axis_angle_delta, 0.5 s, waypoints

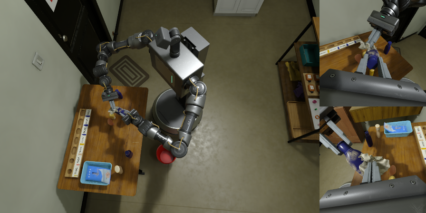R 556 -82 946, 31 73 -61, 91 -41 -2, 2. L 518 4 982, 22 -83 -52, -98 -17 -14, 28. Base. Camera 552 606 2344, -18 -33 -93, -80 60 -5

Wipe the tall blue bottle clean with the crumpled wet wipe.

right position: -1.4 4.5 3.2; rotation: -0.94 0.05 -0.34 2.7; gripper: 0.0
left position: 0.1 0.8 0.5; rotation: -0.24 0.81 0.54 9.6; gripper: 1.5
base: 0.0 0.0 0.0
